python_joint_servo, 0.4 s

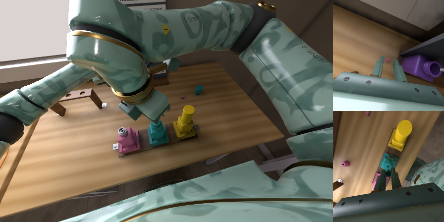R joints 107 10 -80 120 -132 137 115, 332 -24 176, 11 -17 -98, -81 -58 1, 14. L joints 81 24 -73 84 74 -100 -83, 654 131 62, 52 8 -85, 16 -99 1, 27. Torso joints 281. Base. Camera 159 -18 445, 55 -14 -82, -25 -97 0
right.servo_j([1.868, 0.166, -1.396, 2.102, -2.303, 2.386, 2.002])
right.gripper.move(0.014)
left.servo_j([1.416, 0.411, -1.277, 1.469, 1.295, -1.752, -1.449])
left.gripper.move(0.027)
torso.move(0.281)
base.move(0.000, 0.000, 0.000)

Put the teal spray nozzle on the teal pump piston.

right.servo_j([1.858, 0.191, -1.414, 2.103, -2.314, 2.369, 1.986])
right.gripper.move(0.000)
